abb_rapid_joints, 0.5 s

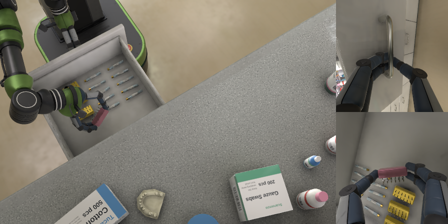R joints 12 10 82 62 -98 56, 578 -160 67, 37 39 -84, 35 -90 -26, 54, tips 0 -35 145, 12 36 147, -12 36 147. L joints -68 -8 103 -10 -89 57, 338 -111 48, 78 -14 -61, -60 11 -79, 0, tips 0 3 144, 12 -6 145, -12 -3 144. Torso joints 567. Camera 989 -164 1102, -28 18 -94, 54 84 0
T_ROB_R: MoveAbsJ [11.5,10.2,82.1,61.6,-98.0,56.0], vmax, fine, tool0;
T_ROB_R: g_MoveTo 54.0;
T_ROB_R: Set_thumb [0.0,-35.0,144.8];
T_ROB_R: Set_index [11.5,36.2,146.5];
T_ROB_R: Set_middle [-11.5,36.0,146.5];
T_ROB_L: MoveAbsJ [-67.9,-7.6,102.9,-10.4,-88.8,57.2], vmax, fine, tool0;
T_ROB_L: g_MoveTo 0.0;
T_ROB_L: Set_thumb [0.0,3.1,143.5];
T_ROB_L: Set_index [11.5,-5.6,145.4];
T_ROB_L: Set_middle [-11.5,-3.1,144.2];
Set_torso [566.5];

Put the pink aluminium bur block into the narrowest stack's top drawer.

T_ROB_R: MoveAbsJ [10.0,11.2,81.6,64.3,-91.5,80.6], vmax, fine, tool0;
T_ROB_R: g_MoveTo 39.1;
T_ROB_R: Set_thumb [0.0,-18.5,141.0];
T_ROB_R: Set_index [11.5,21.5,143.7];
T_ROB_R: Set_middle [-11.5,22.3,143.8];
T_ROB_L: MoveAbsJ [-71.2,-8.7,104.0,-10.7,-89.4,60.3], vmax, fine, tool0;
T_ROB_L: Set_thumb [0.0,-7.9,137.5];
T_ROB_L: Set_index [11.5,3.2,141.2];
T_ROB_L: Set_middle [-11.5,4.7,141.4];
